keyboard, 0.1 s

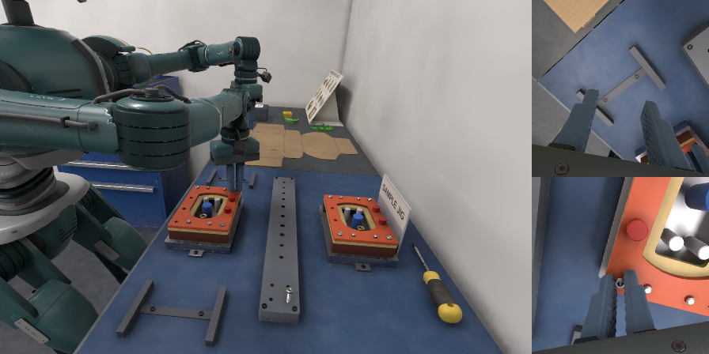R -65 332 630, 0 100 0, -90 0 -43, 9. L -53 225 841, 0 100 0, 54 0 -84, 42. Base. Camera 1202, 2 43 90, 100 -4 0

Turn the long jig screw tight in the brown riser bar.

R> e12 x9
